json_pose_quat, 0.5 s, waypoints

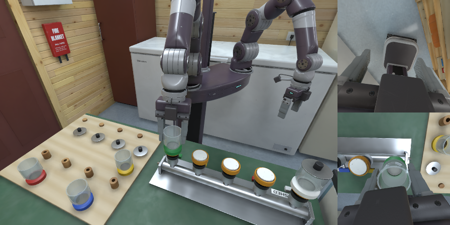R 342 -453 177, 13 -12 -98, -68 -73 0, 57. L 392 134 95, 0 0 -100, 0 -100 0, 94. Base. Camera 696 -672 537, -72 42 -54, 51 86 -2
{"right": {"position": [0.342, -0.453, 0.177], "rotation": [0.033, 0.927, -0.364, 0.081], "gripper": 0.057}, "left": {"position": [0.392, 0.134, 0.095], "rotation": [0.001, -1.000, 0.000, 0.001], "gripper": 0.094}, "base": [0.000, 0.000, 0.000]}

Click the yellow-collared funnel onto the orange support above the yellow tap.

{"right": {"position": [0.343, -0.454, 0.180], "rotation": [0.033, 0.927, -0.364, 0.085], "gripper": 0.070}, "left": {"position": [0.392, 0.133, 0.095]}}
